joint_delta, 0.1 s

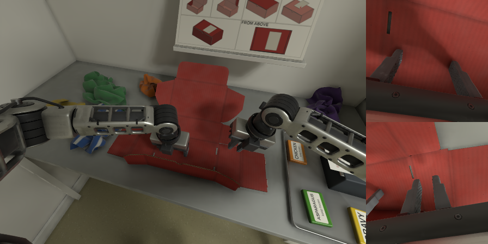R joints 48 39 -63 107 58 -81 64, 428 -115 906, 15 22 -97, -7 -97 -23, 20. L joints 60 32 -88 103 52 -78 69, 413 92 856, 18 -2 -98, -10 -100 0, 80. Torso joints 487. Base. Head 9 49. Camera 115 12 1358, 65 10 -75, 15 -99 0

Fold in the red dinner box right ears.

R464595588456662613323490 L493499495488496512495500 T499 B500500500 E500500
